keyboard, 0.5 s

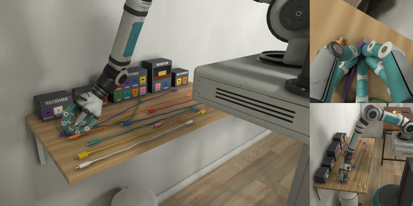R -292 397 725, -62 71 -35, -28 22 94, 13, tips 0 -15 147, 15 -5 147, 9 12 147, -6 12 146, -12 -6 146. Base. Camera 1336, 0 38 93, 100 -1 0

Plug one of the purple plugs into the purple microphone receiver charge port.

> d2 f3 w1 x13 thumb 0 2 0 index -8 2 1 middle -5 -6 1 ring 5 -7 2 little 2 1 0
